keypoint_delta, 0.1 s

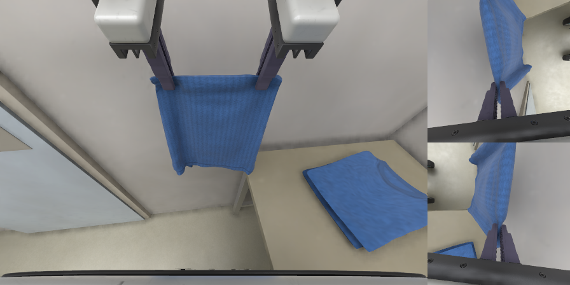R 100 168 308, 0 93 38, 0 -38 93, 8. L -95 168 308, 0 93 37, 0 37 -93, 7. Base. Head 0 50. Camera 1369, 0 77 64, 100 0 0

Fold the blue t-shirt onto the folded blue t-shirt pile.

R500500500500498504500501496 L500500500500498504500501496 B500500500
